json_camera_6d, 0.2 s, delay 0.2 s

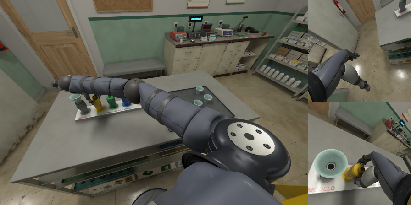R -370 -18 682, -1 71 71, 15 -70 70, 42, tips 16 18 124, 24 75 125, 7 74 125, -10 43 56, -22 42 51. L -578 332 71, 0 71 70, 65 53 -54, 96, tips 15 12 123, 21 -106 124, 4 -106 125, -13 -107 122, -28 -104 102. Base. Head -41 45. Camera 580, 0 -71 -70
{"right": {"position": [-0.370, -0.018, 0.682], "rotation": [-0.989, -0.113, 0.096, 0.148, -0.699, 0.700], "gripper": 0.042, "thumb": [0.016, 0.018, 0.124], "index": [0.024, 0.075, 0.125], "middle": [0.007, 0.074, 0.125], "ring": [-0.010, 0.043, 0.056], "little": [-0.022, 0.042, 0.051]}, "left": {"position": [-0.578, 0.332, 0.071], "rotation": [0.760, -0.457, 0.462, 0.650, 0.534, -0.540], "gripper": 0.096, "thumb": [0.015, 0.012, 0.123], "index": [0.021, -0.106, 0.124], "middle": [0.004, -0.106, 0.125], "ring": [-0.013, -0.107, 0.122], "little": [-0.028, -0.104, 0.102]}, "base": [0.000, 0.000, 0.000], "head": [-0.708, 0.781]}

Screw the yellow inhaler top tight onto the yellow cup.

{"right": {"position": [-0.370, -0.019, 0.680], "rotation": [-0.989, -0.112, 0.098, 0.148, -0.698, 0.700], "gripper": 0.041, "thumb": [0.016, 0.017, 0.124], "index": [0.024, 0.076, 0.125], "middle": [0.007, 0.075, 0.125], "ring": [-0.010, 0.043, 0.056], "little": [-0.021, 0.041, 0.051]}, "left": {"position": [-0.579, 0.332, 0.071], "rotation": [0.760, -0.458, 0.461, 0.650, 0.534, -0.540], "gripper": 0.096, "thumb": [0.015, 0.012, 0.123], "index": [0.021, -0.106, 0.124], "middle": [0.004, -0.106, 0.125], "ring": [-0.013, -0.107, 0.122], "little": [-0.028, -0.104, 0.102]}, "base": [0.000, 0.000, 0.001], "head": [-0.708, 0.781]}
